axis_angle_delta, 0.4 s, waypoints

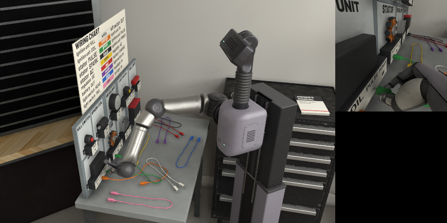R 561 -272 56, 53 -46 -71, -66 -75 0, 1, tips 13 29 104, 13 47 106, 5 38 53, -9 37 47. Base. Camera 836 1043 1122, -35 -80 -49, -91 40 -1

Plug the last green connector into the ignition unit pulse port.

position: 0.8 -0.2 0.0; rotation: 0.00 -0.18 -0.98 2.4; gripper: 0.0; thumb: 0.7 3.3 -1.9; index: 0.8 -3.5 -2.3; middle: 0.0 0.0 0.0; ring: 0.0 0.0 0.0
